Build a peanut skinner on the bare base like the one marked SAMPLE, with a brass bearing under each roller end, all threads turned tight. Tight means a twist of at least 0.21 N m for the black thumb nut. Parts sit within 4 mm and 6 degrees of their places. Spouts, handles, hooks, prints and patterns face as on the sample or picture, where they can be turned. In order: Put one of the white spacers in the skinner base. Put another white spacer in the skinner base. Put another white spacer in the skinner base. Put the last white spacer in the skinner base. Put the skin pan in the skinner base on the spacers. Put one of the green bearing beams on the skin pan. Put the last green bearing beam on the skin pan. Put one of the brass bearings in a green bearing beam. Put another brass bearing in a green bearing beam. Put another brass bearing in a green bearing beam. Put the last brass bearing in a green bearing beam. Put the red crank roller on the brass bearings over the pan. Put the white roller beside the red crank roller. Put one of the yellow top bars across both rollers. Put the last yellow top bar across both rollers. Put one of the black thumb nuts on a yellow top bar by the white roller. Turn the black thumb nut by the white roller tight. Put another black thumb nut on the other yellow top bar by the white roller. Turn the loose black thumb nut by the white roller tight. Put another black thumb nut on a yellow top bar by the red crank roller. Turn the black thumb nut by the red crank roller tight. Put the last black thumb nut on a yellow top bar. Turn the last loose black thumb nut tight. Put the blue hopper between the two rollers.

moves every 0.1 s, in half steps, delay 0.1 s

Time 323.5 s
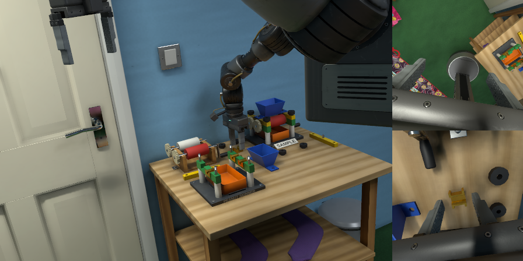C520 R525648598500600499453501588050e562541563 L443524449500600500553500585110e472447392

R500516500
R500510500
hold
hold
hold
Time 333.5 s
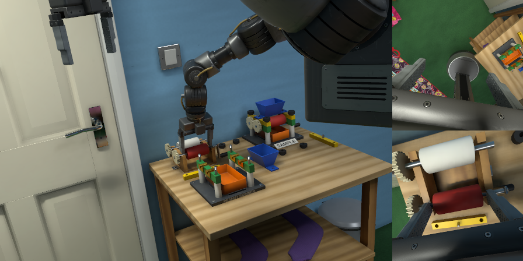C520 R485633574490597523591500540084e544534551 L443524449500600500553500585110e472447392

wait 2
R500498500
R500496500
R500484500
R500468500
R504444493
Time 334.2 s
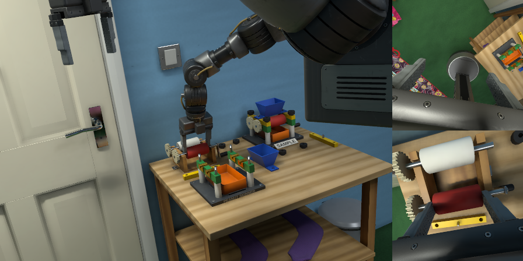C520 R485629574490597523592500540083e545532552 L443524449500600500553500585110e472447392

R510422480e517440534
R521414459e523434538
R532422437
R540438416
R544452407
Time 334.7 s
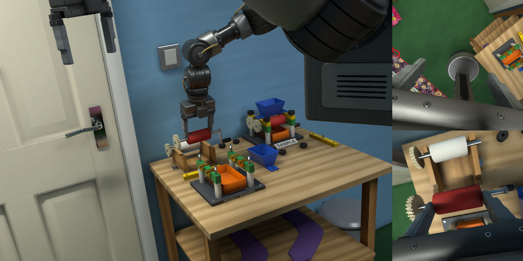C520 R492612561490597523591500540083e551519561 L443524449500600500553500585110e471446392

R545464403e505472507
R546474399e489456496
R549484396e473452482
R551492394e465460472
R550504398e460476467
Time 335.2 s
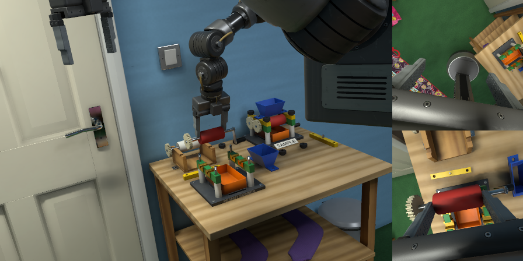C520 R504607536489597523591500540083e548510559 L443524449500600500553500585110e472447392

R547516404e459496463
R538534424
R522548456
R510550482
R503540495
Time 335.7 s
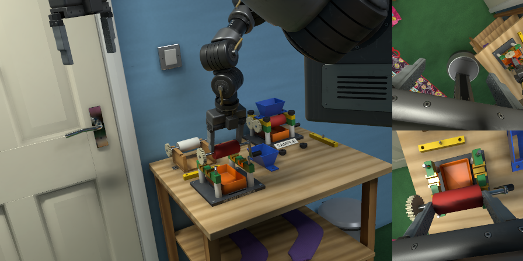C520 R510616524490597523592500540083e541515552 L443524449500600500553500585110e472446392

R502524498
hold
hold
hold
R500498500
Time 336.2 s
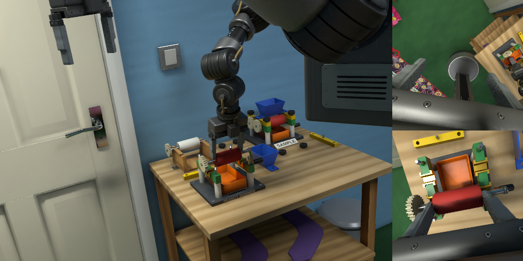C520 R510619523490597523591500540083e541518552 L443524449500600500553500585110e472446392

hold
R498502500
R498506500
R500512500
R500518500
R500528500
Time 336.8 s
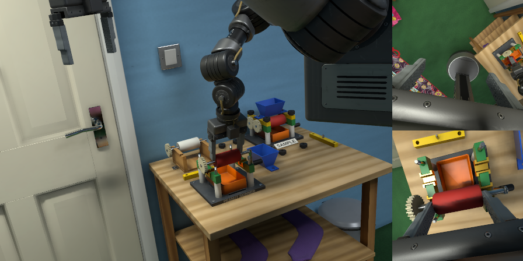C520 R510621524490597523592500540083e541520551 L443524449500600500553500585110e472446392

R500534498
R500530498
R500518498
hold
R502502498
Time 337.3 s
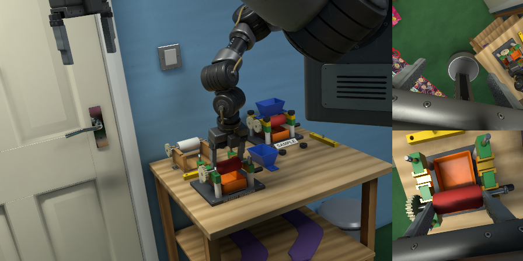C520 R510627523490597523591500540083e541525551 L443524449500600500553500585110e472446392

hold
hold
hold
R500500500500500500514
hold
hold
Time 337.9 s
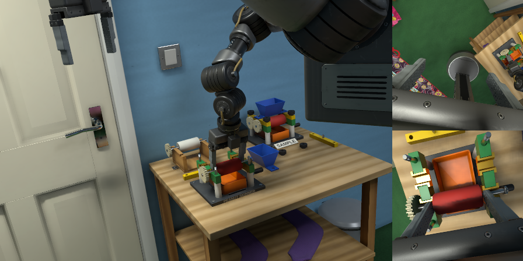C520 R510628523490597523591500540097e541525550 L443524449500600500553500585110e471446392

hold
R499490504
R496470509502500500500
R488454528504500503500
R474448554505500503500
R463456580505500503500e519456525
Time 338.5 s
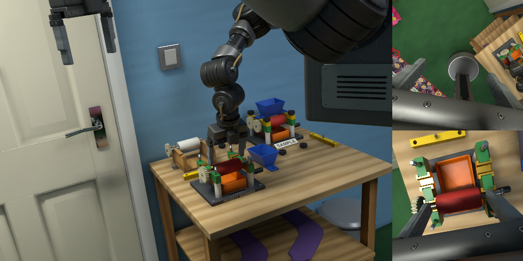C520 R508622527489596524591500540097e543519553 L443524449500600500553500585110e472446392

R455466597507500504500
R451482604507500504500
R449492606507500504500
R449498608507500504500
R451502606507500504500
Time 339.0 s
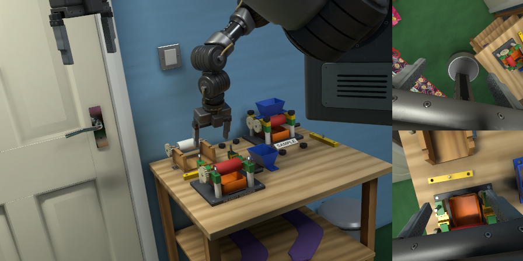C520 R497616551487595530591500540097e547515558 L443524449500600500553500585110e471446392

R451508606509500504500
R451512604509500504500e490516490
R450514602507500504500
R450516600507498504500e486540481
R456520591507500504500
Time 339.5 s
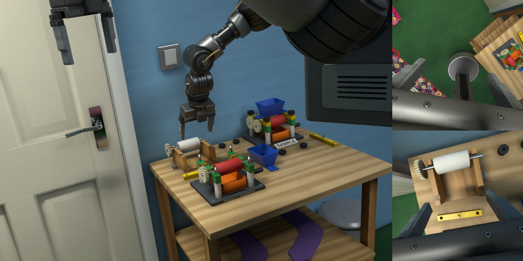C520 R484618576484592536592500540097e545520555 L443524449500600500553500585110e472447392

R463524576507500504500
R472522555505500503500
R481522533
R491518514e494534480
R497512505
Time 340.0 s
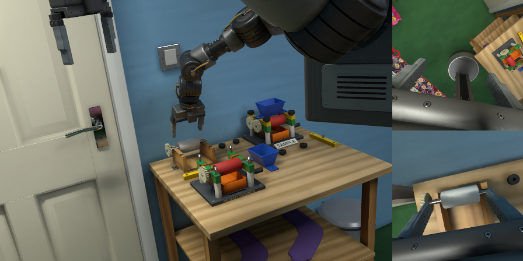C520 R477623591483590539591500541097e540530547 L443524449500600500553500585110e472447392

R502504502502500500500
hold
hold
R502514500
R504530501
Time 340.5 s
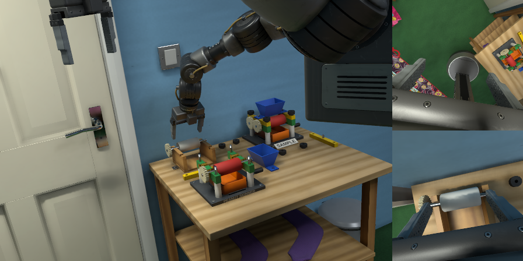C520 R477624592482590540591500541097e540532547 L443524449500600500553500585110e472446392

R504538499
R502532500
R500522500
R500514500
R500506500
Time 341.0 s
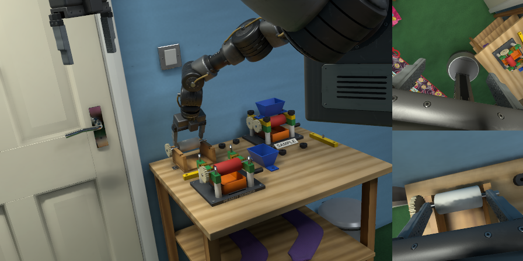C520 R478632592483590540591500541097e539539543 L443524449500600500553500585110e472446392

hold
hold
hold
R500500500500502502478
hold
R500498500500500500500
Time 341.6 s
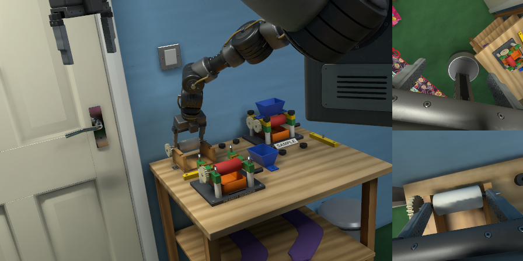C520 R478632592482590540592501540084e539539543 L443524449500600500553500585110e472446392

hold
hold
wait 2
R500496500
R500484498
R501466496
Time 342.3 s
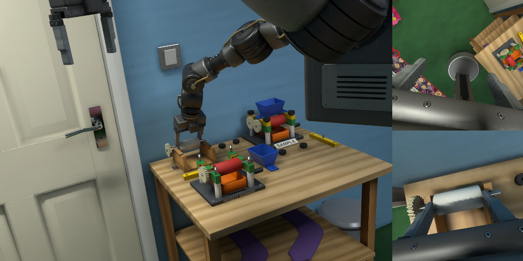C520 R478632592483590540591500540083e539538543 L443524449500600500553500585110e472447392

R508450483
R521436459
R532432433
R540436416
R544446407e527448534
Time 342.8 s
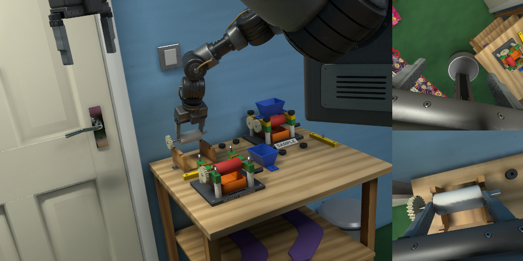C520 R482619583482590540591500540083e547523557 L443524449500600500553500585110e472447392

R545454403e518458522
R547462402e506466509
R548468400
R549474396e482474486
R549482394e468466477
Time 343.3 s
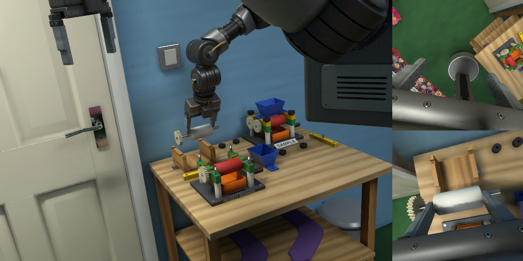C520 R494608557482590540591501541083e549515560 L443524449500600500553500585110e472447392

R548496398e455464462
R547510404e453482453
R538528418e452496449 Le500500500
R528546447e464518458
R514546472e478524471
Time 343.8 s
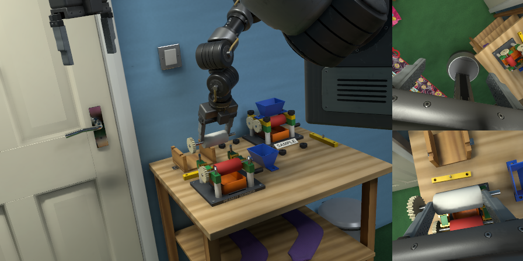C520 R504612536482590540591500541083e539511550 L443524449500600500553500585110e472446392

R508544489
R500524498
hold
hold
hold
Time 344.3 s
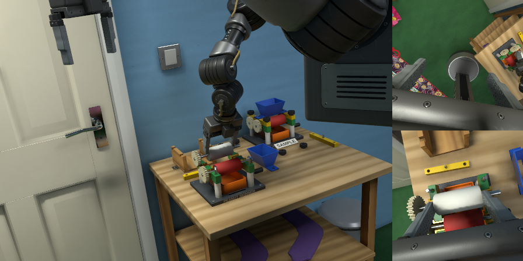C520 R505618535482590540591500540083e538516548 L443524449500600500553500585110e471446392

hold
hold
R500502498
R500506498
R500512498
